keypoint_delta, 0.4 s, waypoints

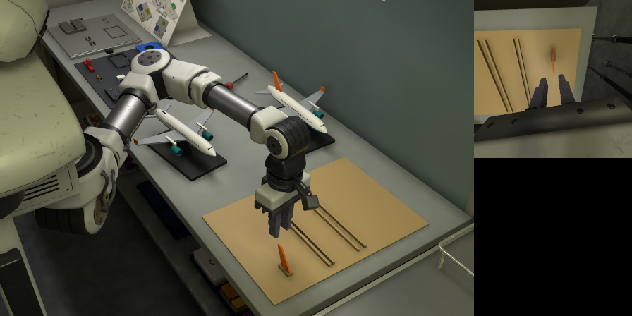R 92 799 802, -1 100 0, -72 -1 -69, 22. Base. Camera 907, 0 61 79, 100 0 0

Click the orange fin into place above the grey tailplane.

R516522474505500493495500507 B500501500
